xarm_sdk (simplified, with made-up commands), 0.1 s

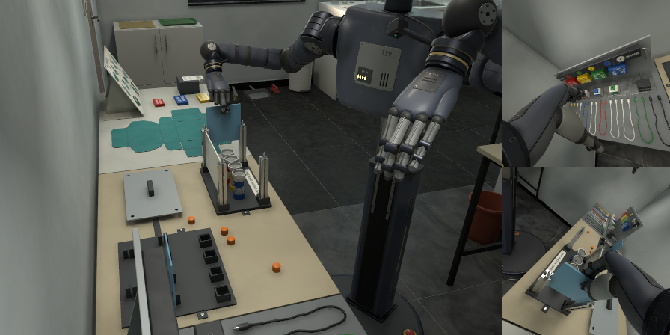R 199 -537 1049, 3 6 -100, 46 89 7, 0, tips 15 42 124, 23 54 125, 6 54 126, -10 43 56, -22 41 51. L 599 330 1325, 0 0 -100, -100 0 0, 96, tips 15 12 123, 21 -106 124, 4 -106 125, -13 -107 122, -28 -104 102. Base. Camera 1202 595 1638, -63 -62 -48, -70 71 1
right.set_servo_cartesian([198.9, -536.8, 1049.0, 176.0, 0.0, 152.7])
right.set_gripper_position(0)
right.move_thumb(15.2, 42.0, 123.8)
right.move_index(23.4, 54.1, 125.0)
right.move_middle(6.4, 53.7, 125.5)
right.move_ring(-9.8, 42.8, 56.2)
right.move_little(-21.7, 41.5, 51.0)
left.set_servo_cartesian([599.0, 329.7, 1324.8, 179.9, 0.0, -89.9])
left.set_gripper_position(850)
left.move_thumb(15.1, 12.0, 123.1)
left.move_index(21.1, -105.7, 124.2)
left.move_middle(4.0, -106.2, 125.3)
left.move_ring(-12.5, -106.9, 121.5)
left.move_little(-28.1, -104.4, 102.2)
base.move(0.0, 0.0, 0.0)

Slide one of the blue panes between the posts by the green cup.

right.set_servo_cartesian([199.1, -536.6, 1023.6, 176.1, 0.2, 152.7])
right.move_thumb(23.2, 90.0, 88.7)
right.move_index(17.5, 27.8, 109.3)
right.move_middle(3.5, 26.7, 107.3)
right.move_ring(-10.0, 42.6, 56.0)
right.move_little(-21.3, 41.5, 50.9)
left.set_servo_cartesian([599.0, 329.9, 1324.9, 180.0, 0.0, -89.9])
base.move(-0.1, -0.1, 0.0)
